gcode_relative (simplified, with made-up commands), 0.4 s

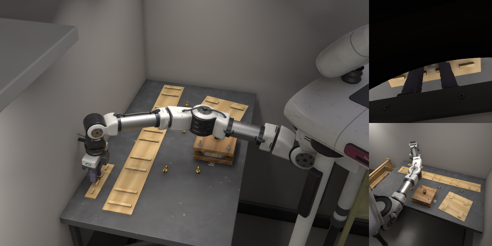R 716 536 19, 9 8 -99, 58 -82 -1, 26. Base. Camera -222 960 987, 60 -53 -60, -66 -75 1

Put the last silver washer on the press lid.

G91 G1 X0.0 Y0.0 Z0.0 A0.0 B0.0 C0.0 S11.2
